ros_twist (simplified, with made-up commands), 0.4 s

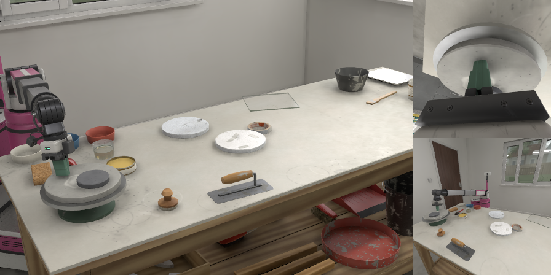R 589 -819 113, 13 -12 -98, 3 99 -12, 0. Camera 1398 -2091 822, -25 88 -39, 97 26 -4

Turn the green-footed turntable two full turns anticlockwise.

twist: {linear: {x: 0.044, y: -0.146, z: -0.001}, angular: {x: 0.01, y: 0.00, z: 0.01}}
gripper: {position: 0.000}
